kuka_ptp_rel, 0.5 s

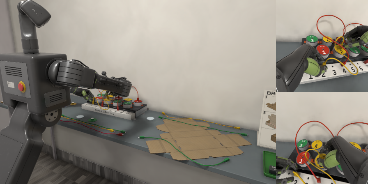R joints 69 12 -81 65 46 -34 87, 650 88 918, 7 68 -73, 99 -10 0, 10, tips 15 29 124, 15 64 125, 6 44 74, -10 40 66, -21 40 59. L joints 45 51 -60 85 80 -25 42, 584 192 875, 9 -73 -68, -99 -12 0, 9, tips 15 -30 124, 15 -64 125, 7 -44 71, -10 -41 62, -22 -40 56. Torso joints 428. Base. Camera -524 -866 1339, 83 49 -26, 51 -86 0

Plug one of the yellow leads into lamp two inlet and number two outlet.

R: PTP_REL {A1 0.92, A2 -0.49, A3 -1.46, A4 -0.49, A5 0.30, A6 0.48, A7 1.18}
R: GRIP(0.0)
R: SET_thumb({thumb_x 0.2, thumb_y 7.1, thumb_z 0.1})
R: SET_index({index_x 1.4, index_y -9.0, index_z 0.0})
R: SET_little({little_x 0.1, little_y -1.0, little_z 0.3})
L: PTP_REL {A1 0.22, A2 -0.37, A3 -0.12, A4 0.20, A5 -1.25, A6 -0.16, A7 1.31}
L: GRIP(0.3)
L: SET_thumb({thumb_x 0.2, thumb_y -7.4, thumb_z 0.5})
L: SET_index({index_x 1.2, index_y 7.2, index_z 0.2})
L: SET_middle({middle_x -0.9, middle_y 0.8, middle_z 3.0})
L: SET_ring({ring_x 0.0, ring_y 0.0, ring_z 3.1})
L: SET_little({little_x 0.4, little_y 0.9, little_z 2.8})
